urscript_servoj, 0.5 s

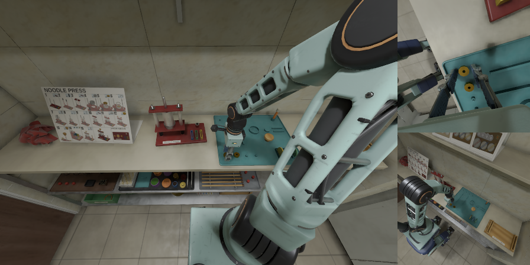R joints 36 19 39 134 -22 33 -70, 364 -1 32, -1 0 -100, 100 0 -1, 43. Torso joints 283. Base. Camera -2 136 617, 65 1 -76, 2 -100 0
servoj([0.6240, 0.3363, 0.6807, 2.3417, -0.3861, 0.5746, -1.2144])
rq_move(176)
set_torso([0.283])
set_base([0.000, 0.000, 0.0000])

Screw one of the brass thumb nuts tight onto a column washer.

servoj([0.6068, 0.3371, 0.6704, 2.3438, -0.4016, 0.5709, -1.1935])
rq_move(211)
